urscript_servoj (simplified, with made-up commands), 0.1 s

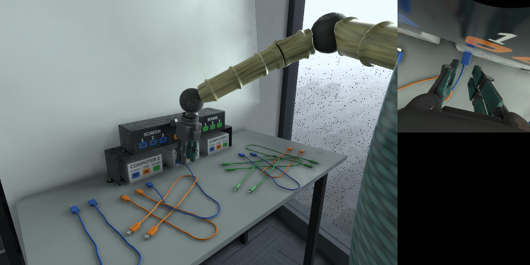R joints 107 25 55 92 -83 -56 55, 842 -60 59, 19 4 -98, 14 -99 -1, 32. Torso joints 620. Camera 79 353 430, 81 -50 -30, -53 -85 -2
servoj([1.8732, 0.4409, 0.9638, 1.6028, -1.4501, -0.9810, 0.9519])
rq_move(182)
set_torso([0.620])

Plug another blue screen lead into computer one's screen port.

servoj([1.8944, 0.4770, 0.9685, 1.6321, -1.4424, -1.0056, 0.9606])
